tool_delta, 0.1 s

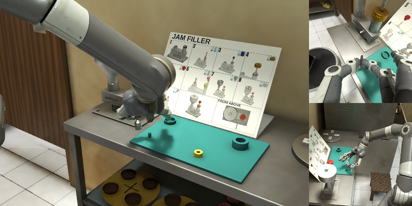R -56 461 935, -19 69 70, 94 -9 34, 0, tips 0 -12 175, 30 94 176, 0 11 177, -30 95 176. Base. Camera 562, 0 41 91, 100 1 0

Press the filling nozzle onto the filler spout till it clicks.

R509478501526481471499t500520490i500500500m500467482r500500500 B500500500
